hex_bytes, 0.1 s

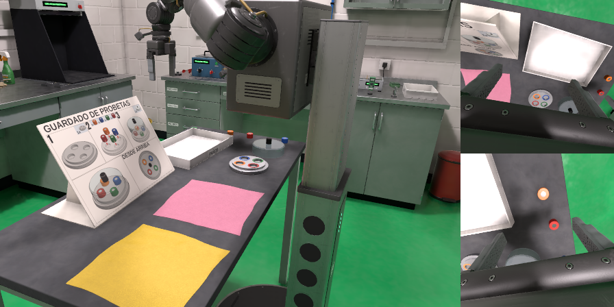R 37 372 1599, 0 100 0, 43 0 90, 110. L -240 199 1299, 0 100 0, 43 0 90, 110. Base. Camera 532, 1 36 93, 100 -3 0

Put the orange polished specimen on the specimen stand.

8B37E38507FF7FD8555D1800800800800800800000800800800
